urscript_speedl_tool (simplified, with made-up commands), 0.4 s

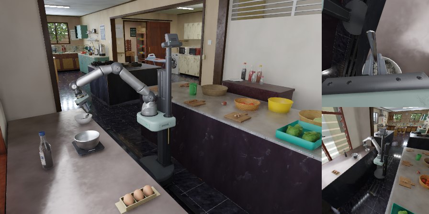R -609 574 1644, 34 94 9, -49 26 -83, 7. Base. Camera 712, 0 32 95, 100 0 0

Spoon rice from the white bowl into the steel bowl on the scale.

speedl(in_tool([-0.014, 0.012, 0.045, 0.23, 0.00, -0.21]), a=5)
rq_move(254)
set_base([0.000, 0.000, 0.000])
